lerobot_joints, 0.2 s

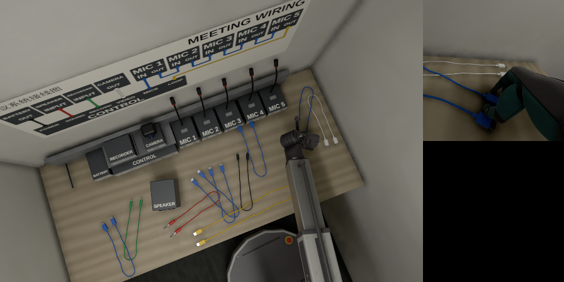R joints 20 73 243 -42 -72 128, 696 -373 16, 29 -19 -94, -61 -79 -3, 14, tips 15 25 122, 15 70 123, 6 36 87, -8 32 78, -18 32 70. Torso joints 699. Base. Camera 626 146 1404, 17 -7 -98, -42 -91 0
{"j1.pos": 20.3, "j2.pos": 72.6, "j3.pos": 242.5, "j4.pos": -42.0, "j5.pos": -71.9, "j6.pos": 128.0, "grip.pos": 15, "thumb_x.pos": 15.0, "thumb_y.pos": 24.6, "thumb_z.pos": 121.6, "index_x.pos": 15.0, "index_y.pos": 70.2, "index_z.pos": 122.7, "middle_x.pos": 6.5, "middle_y.pos": 36.4, "middle_z.pos": 86.7, "ring_x.pos": -8.4, "ring_y.pos": 31.6, "ring_z.pos": 78.3, "little_x.pos": -17.8, "little_y.pos": 31.9, "little_z.pos": 69.9, "t1.pos": 698.9, "forward.pos": 0.0, "left.pos": 0.0, "turn_left.pos": 0.0}

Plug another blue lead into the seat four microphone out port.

{"j1.pos": 20.3, "j2.pos": 72.4, "j3.pos": 242.8, "j4.pos": -42.1, "j5.pos": -71.7, "j6.pos": 128.1, "grip.pos": 14, "thumb_x.pos": 15.2, "thumb_y.pos": 24.6, "thumb_z.pos": 121.5, "index_x.pos": 15.0, "index_y.pos": 70.5, "index_z.pos": 122.7, "middle_x.pos": 6.5, "middle_y.pos": 36.4, "middle_z.pos": 86.7, "ring_x.pos": -8.4, "ring_y.pos": 31.4, "ring_z.pos": 77.9, "little_x.pos": -17.5, "little_y.pos": 31.7, "little_z.pos": 69.7, "t1.pos": 698.9, "forward.pos": -0.1, "left.pos": 0.0, "turn_left.pos": 0.0}
